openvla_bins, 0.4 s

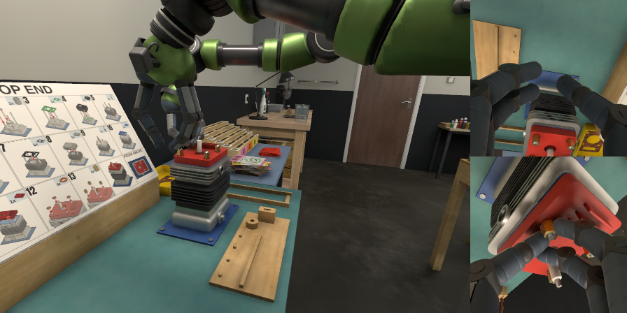R -111 -37 641, 30 95 6, 86 -29 41, 0, tips 0 -8 144, 12 12 146, -12 -5 140. L -107 -27 395, -3 96 28, -98 -9 20, 14, tips 0 16 145, 12 -15 146, -12 -15 146. Base. Camera 354, 4 -96 -27

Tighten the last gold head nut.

128 127 129 128 128 128 6 128 106 139 128 149 138 128 139 134 128 128 128 128 128 128 28 128 128 128 128 128 128 128 128 128 128 128 128
